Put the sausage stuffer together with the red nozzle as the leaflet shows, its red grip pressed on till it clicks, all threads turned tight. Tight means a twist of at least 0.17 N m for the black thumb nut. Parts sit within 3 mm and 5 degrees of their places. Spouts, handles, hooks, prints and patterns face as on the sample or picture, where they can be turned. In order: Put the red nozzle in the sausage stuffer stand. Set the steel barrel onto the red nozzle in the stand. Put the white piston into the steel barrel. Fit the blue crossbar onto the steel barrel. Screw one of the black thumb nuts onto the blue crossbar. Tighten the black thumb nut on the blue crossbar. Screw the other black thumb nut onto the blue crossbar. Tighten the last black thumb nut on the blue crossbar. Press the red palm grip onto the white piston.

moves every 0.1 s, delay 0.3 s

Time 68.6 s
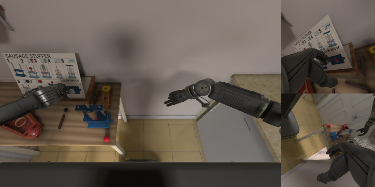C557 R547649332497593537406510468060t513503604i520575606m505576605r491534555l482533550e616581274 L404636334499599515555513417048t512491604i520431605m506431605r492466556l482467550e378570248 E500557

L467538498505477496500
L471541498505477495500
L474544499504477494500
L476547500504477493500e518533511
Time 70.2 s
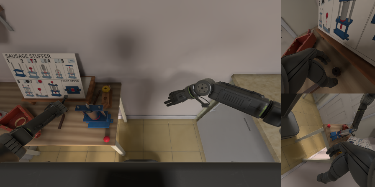C557 R547649332497593537406510468060t513503604i520575606m505576605r491534555l482533550e616581274 L371686336503595530600499491048t512491604i520431605m506431605r492466556l482467550e398600259 E500557

hold
L500499500
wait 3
L500503501t500497500i500503500m500503500
L500508503501499501500t500495500i500505500m500505500
L500513505t500495500i500505500m500505500
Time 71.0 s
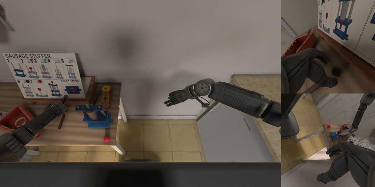C557 R547649332497593537406510468060t513503604i520575606m505576605r491534555l482533550e616581274 L371686336503595530600499491048t512491604i520431605m506431605r492466556l482467550e398601259 E500557

L501515505t500495500i500505500m500505500
L501514505500500500500t500496500i500505500m500505500
L501511503t500496500i500504500m500505500
Lt500496500i500504500m500505500
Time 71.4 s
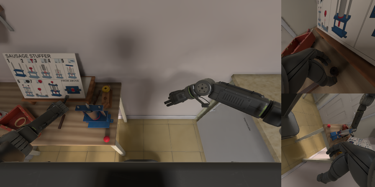C557 R547649332497593537406510468060t513503604i520575606m505576605r491534555l482533550e616581274 L371689337503595531600500492039t512487604i520435605m506435605r492466556l482467550e401602261 E500557

Lt500496500i500504500m500505500
L501500499t500496500i500504500m500505500
Lt500496500i500504500m500505500
Lt500501500i500504500m500501500
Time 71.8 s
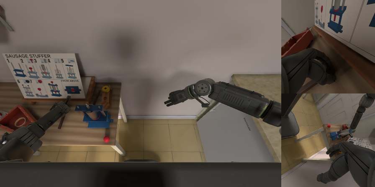C557 R547649332497593537406510468060t513503604i520575606m505576605r491534555l482533550e616581274 L371693339503595531600500492028t513482604i520441605m506442605r492466556l482467550e405604265 E500557

Li500504500
Lt500495499i500501500m500503499
Lt501488497i500501499m500505498r500500498l500500499
L500499499t501485497i499503499m499507498l501500498
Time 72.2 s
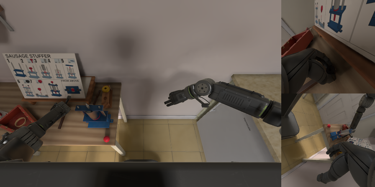C557 R547649332497593537406510468060t513503604i520575606m505576605r491534555l482533550e616581274 L372693339503595531600500491024t513482605i520445605m506444606r492466556l482467550e406604265 E500557

L500497499r500500497
L500492499i499505499l501499498
L500488499m500508497r500500498l501500498
L500485498r500500498l500500498
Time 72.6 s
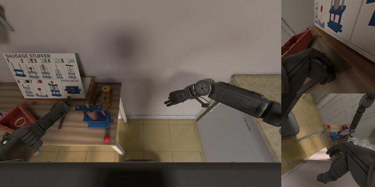C557 R547649332497593537406510468060t513503604i520575606m505576605r491534555l482533550e616581274 L372693339503595531600500491022t513479604i520444605m505445606r492466554l482467549e406604265 E500557

L500485498
L500489499r500500498l500500498
L500494499
Lr500500498l500499498
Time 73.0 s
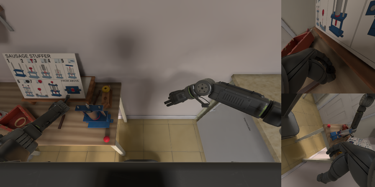C557 R547649332497593537406510468060t513503604i520575606m505576605r491534555l482533550e616581274 L371690339503595531600500492022t513479604i520445605m505445606r492466551l483467546e403603263 E500557

hold
Lr500499498
hold
L501494498500502500500
L501484498499505501500
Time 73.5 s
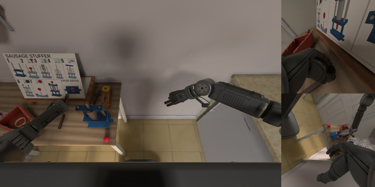C557 R547649332497593537406510468060t513503604i520575606m505576605r491534555l482533550e616581274 L371688339503595531600500492022t513479604i520445605m505445606r492466549l482466544e401602262 E500557

L504471495498509503500t500489497r499499499l500499499e475481485
L508460489497515504500
L514454482497519505500t500488497
L518454476496523505500t500487497i499506498
L522456473496524506500m500508497
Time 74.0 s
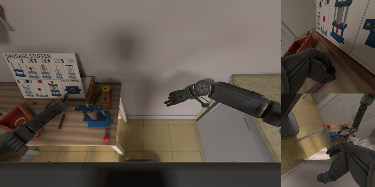C557 R547649332497593537406510468060t513503604i520575606m505576605r491534555l482533550e616581274 L372684338503595530599501487022t513479604i520445605m505445606r492465548l482466543e398600259 E500557

L523460471496524506500
L525463472496524506500
L525465473496525506500
L525466475496525505500
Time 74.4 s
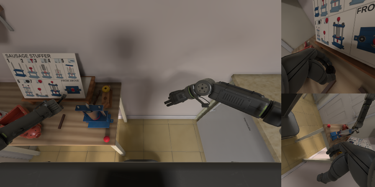C557 R547649332497593537406510468060t513503604i520575606m505576605r491534555l482533550e616581274 L377669332503597525593506465021t512479604i519445605m505445606r491464547l482465543e386587250 E500557

L525466477497525504500
L526466479497525503500
L527467481497525502500
L528467483497525502500
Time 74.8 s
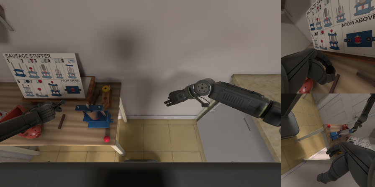C557 R547649332497593537406510468060t513503604i520575606m505576605r491534555l482533550e616581274 L385657324502598520580511440021t512479604i519446605m506445606r491464547l482465543e378574243 E500557

L529467485497526501500
L530467487497526501500
L531468489497526500500
L532468492498525500500
